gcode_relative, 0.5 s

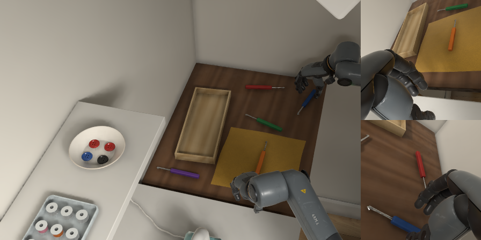R 357 -389 54, -1 0 -100, 92 -39 -1, 38, tips 17 19 124, 26 74 125, 6 75 125, -15 74 121. L 436 147 120, -1 -1 -100, -61 79 0, 34, tips 16 -21 123, 26 -72 124, 6 -72 125, -15 -72 121. Base. Camera 289 951 1275, 27 -65 -71, -95 -31 -8

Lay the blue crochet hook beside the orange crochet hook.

T1 G91 G1 X-2.1 Y-6.7 Z-33.5 A0.0 B0.0 C0.0 S21.5
T1 M100 (thumb) 0.1 5.5 0.0
T1 M100 (index) -0.7 -7.1 0.0
T1 M100 (middle) 0.0 -7.3 0.0
T1 M100 (ring) 1.7 -8.9 0.0
T2 G91 G1 X0.0 Y0.0 Z0.0 A0.0 B0.0 C0.0 S33.7
